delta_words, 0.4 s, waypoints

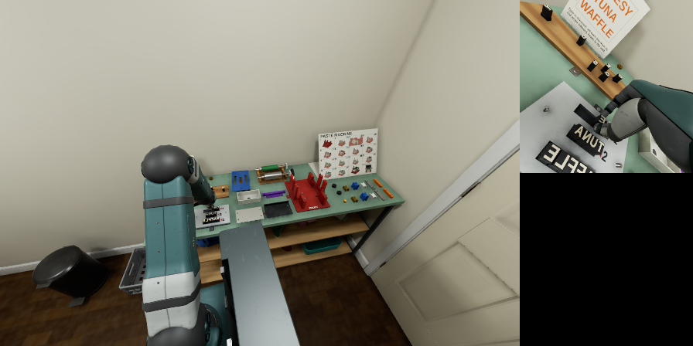R -259 758 582, 3 100 -3, -19 3 98, 5, tips 16 32 124, 16 60 125, 7 44 70. Base. Head -105 41. Camera 797, 0 66 75, 100 0 0

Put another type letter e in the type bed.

R right 4 down 2 tipaway 2 close 4t500503499i500498499m500500500 B500500501
